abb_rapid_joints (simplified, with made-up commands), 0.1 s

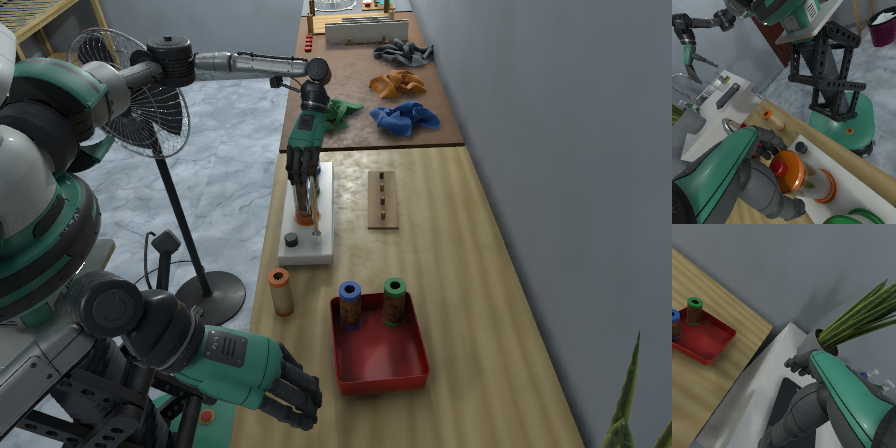R joints 73 80 -56 134 -112 80 -127, 421 -251 304, 0 0 -100, 100 0 0, 96, tips 15 -12 123, 21 106 124, 4 106 125, -13 107 122, -28 104 102. L joints 80 71 -82 80 123 -93 -101, 425 377 185, -1 0 -100, 32 95 0, 72, tips 15 -3 125, 21 -90 126, 4 -89 126, -13 -90 122, -28 -90 109. Torso joints 312. Base. Camera 532 -521 806, -3 75 -66, 100 0 -4
T_ROB_R: MoveAbsJ [73.0,80.2,-55.7,133.7,-112.0,79.8,-127.3], v10, fine, tool0;
T_ROB_R: g_MoveTo 96.0;
T_ROB_R: Set_thumb [15.0,-12.1,123.1];
T_ROB_R: Set_index [21.1,105.7,124.2];
T_ROB_R: Set_middle [4.0,106.3,125.3];
T_ROB_R: Set_ring [-12.5,106.7,121.6];
T_ROB_R: Set_little [-28.1,104.4,102.2];
T_ROB_L: MoveAbsJ [80.1,71.2,-81.7,79.6,122.9,-92.8,-101.2], v10, fine, tool0;
T_ROB_L: g_MoveTo 71.8;
T_ROB_L: Set_thumb [14.8,-2.7,124.7];
T_ROB_L: Set_index [21.2,-90.2,125.7];
T_ROB_L: Set_middle [3.8,-88.8,125.5];
T_ROB_L: Set_ring [-12.8,-90.0,121.8];
T_ROB_L: Set_little [-28.1,-89.6,109.0];
Set_torso [312.4];
Set_base [0.0,0.0,0.0];

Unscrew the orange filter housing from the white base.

T_ROB_R: MoveAbsJ [73.0,80.3,-55.6,133.9,-111.9,79.9,-127.2], v10, fine, tool0;
T_ROB_R: Set_thumb [14.9,-12.0,123.1];
T_ROB_L: MoveAbsJ [80.3,68.8,-81.4,77.4,121.4,-97.3,-106.7], v100, fine, tool0;
T_ROB_L: g_MoveTo 66.9;
T_ROB_L: Set_thumb [14.8,-5.6,124.7];
T_ROB_L: Set_index [21.2,-86.8,125.7];
T_ROB_L: Set_middle [3.8,-87.3,125.5];
T_ROB_L: Set_ring [-12.8,-86.9,121.8];
T_ROB_L: Set_little [-28.0,-88.7,109.3];
